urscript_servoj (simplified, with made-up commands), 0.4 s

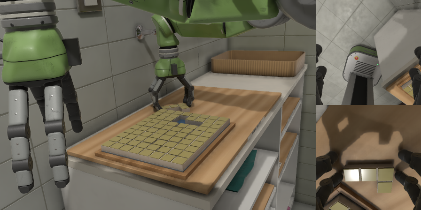R joints 32 7 39 45 144 111 -93, 482 -449 32, 0 0 -100, -91 -42 0, 85, tips 18 -51 147, 18 50 146, -18 49 147, -18 -49 147. L joints -8 5 54 51 124 142 -120, 555 132 168, 0 0 -100, 30 -95 0, 126, tips 18 74 147, 18 -74 147, -18 -74 147, -18 74 147. Torso joints 807. Base. Camera 356 451 330, 18 -93 -31, -98 -16 -8
right: servoj([0.5586, 0.1230, 0.6765, 0.7914, 2.5102, 1.9397, -1.6196])
right: rq_move(83)
right: set_thumb([0.018, -0.051, 0.147])
right: set_index([0.018, 0.050, 0.146])
right: set_middle([-0.018, 0.049, 0.147])
right: set_ring([-0.018, -0.049, 0.147])
left: servoj([-0.1365, 0.0927, 0.9383, 0.8892, 2.1718, 2.4803, -2.0956])
left: rq_move(0)
left: set_thumb([0.018, 0.074, 0.147])
left: set_index([0.018, -0.074, 0.147])
left: set_middle([-0.018, -0.074, 0.147])
left: set_ring([-0.018, 0.074, 0.147])
set_torso([0.807])
set_base([0.000, 0.000, 0.0000])

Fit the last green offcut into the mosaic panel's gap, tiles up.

right: servoj([0.5531, 0.1003, 0.7181, 0.8291, 2.4622, 2.0197, -1.4876])
right: rq_move(138)
right: set_thumb([0.018, -0.037, 0.147])
right: set_index([0.018, 0.036, 0.146])
right: set_middle([-0.018, 0.036, 0.147])
right: set_ring([-0.018, -0.034, 0.147])
set_base([0.000, 0.000, 0.0001])
